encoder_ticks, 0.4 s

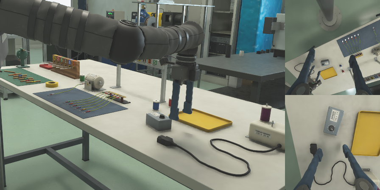R joints 75 19 -77 65 -141 110 -119, 646 -123 82, -1 2 -100, 80 59 0, 75. L joints 106 27 -76 122 -111 124 -135, 345 54 333, 2 0 -100, 19 98 1, 124. Camera 190 -1086 418, 30 92 -26, 95 -30 5
2907,2269,1169,2783,449,3305,697,75,3252,2354,1180,3441,789,3457,515,124

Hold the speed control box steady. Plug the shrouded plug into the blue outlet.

2860,2341,1243,2812,499,3307,678,67,3204,2306,1068,3398,628,3374,598,121
